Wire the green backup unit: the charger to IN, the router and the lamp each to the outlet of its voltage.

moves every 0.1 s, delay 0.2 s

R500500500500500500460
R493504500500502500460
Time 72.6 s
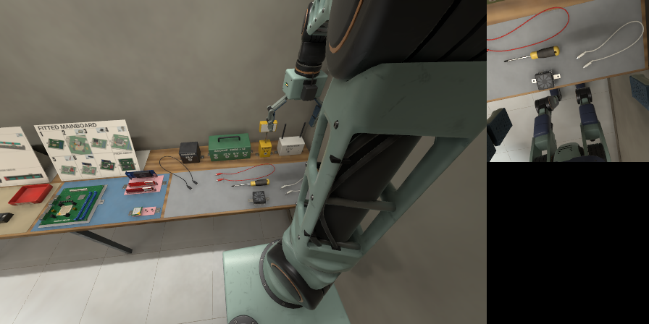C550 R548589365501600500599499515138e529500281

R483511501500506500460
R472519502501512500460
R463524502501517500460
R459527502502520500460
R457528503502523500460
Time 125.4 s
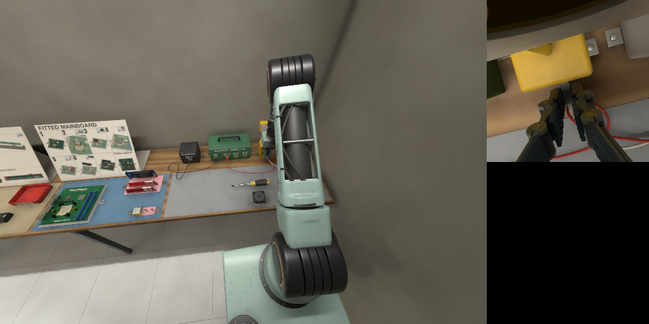C550 R540674410499598521599499510011e529539340

R498501514
R498501516
R498501517
hold
hold
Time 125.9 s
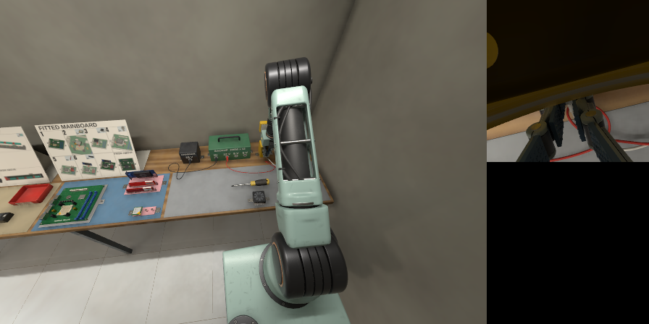C550 R540674413499598519599499510012e528541342

R499501510
R499501505
R500501501
R500501498
hold
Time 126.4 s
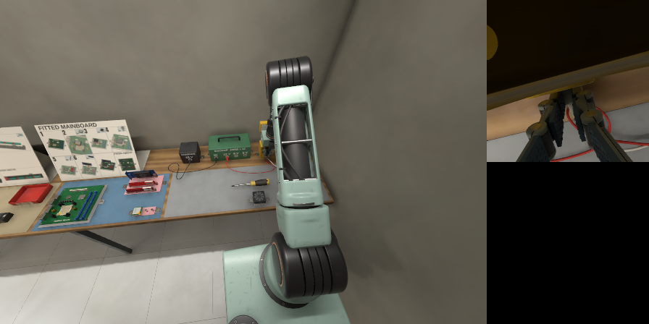C550 R540674412499598521599499510011e528540341

hold
R500501498499500501513
hold
R500500500
hold
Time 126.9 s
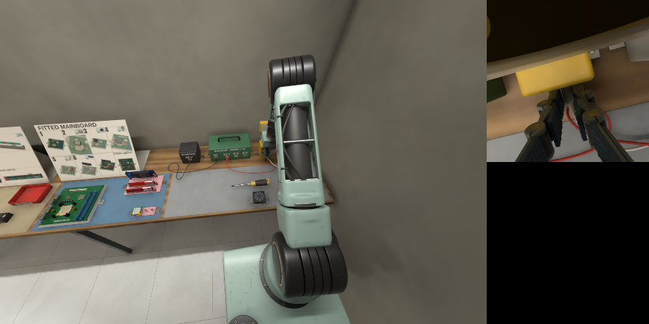C550 R540674411498598522599500510014e530539340

R500498500
R501489497500500499500
R502479493500498499500
R506475483500489500500
R512478472500479500500
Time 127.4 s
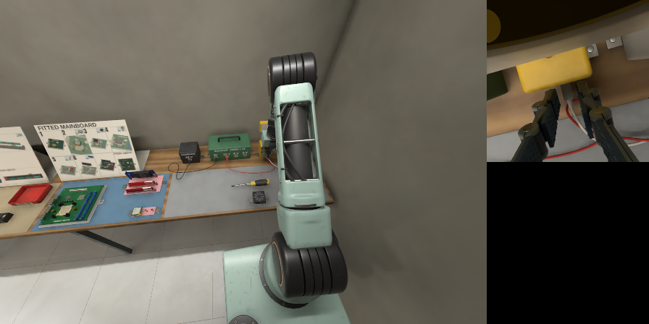C550 R540671410498598521599499511025e529538339

R515485468500472500500
R513493470499470500500
R513499472499469500500
R512500473499469500500
R512501474499470500500
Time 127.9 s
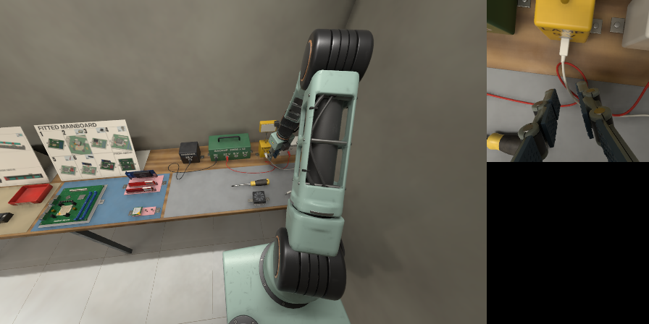C550 R546663396490598518585499552025e543526329

R511501476499470500500
R511502476499469500500
R512501476500469500500
R512502476500470500500
R512502475500470500500
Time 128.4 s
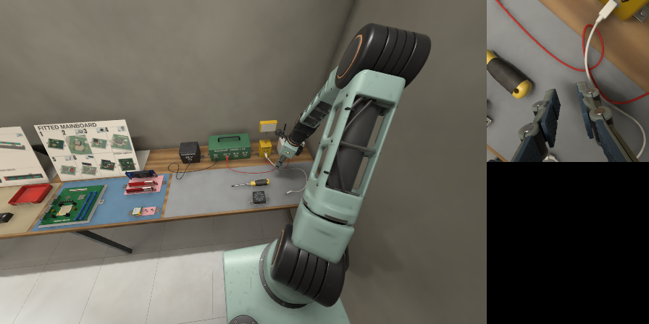C550 R553664382482598508543500590025e558525323

R512503475500470500500e514501494
R512503473499470500500
R513504471499470500500
R514504470500471500500
R514503472500475500500
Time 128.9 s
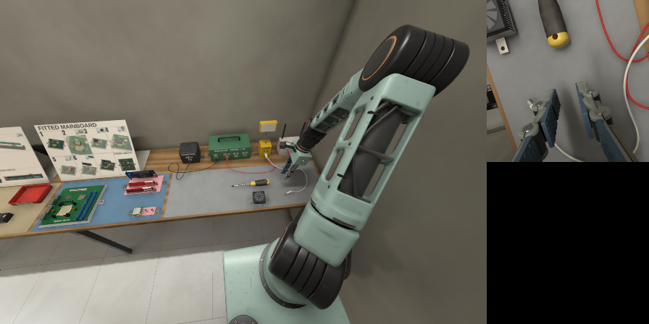C550 R559665367481598497487501599025e567525319

R512503475500481500500
R508503483500488500500
R505501490500494500500
R502500496
hold
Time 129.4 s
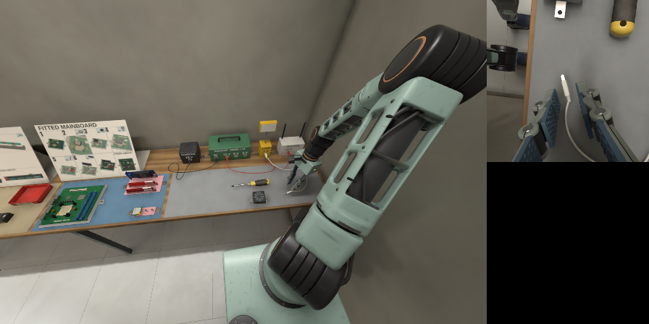C550 R565667355482598491454500589025e573524314

hold
R498506503494501496491
R497512506488501493500
R496514507484501492500
R498512505484502492500
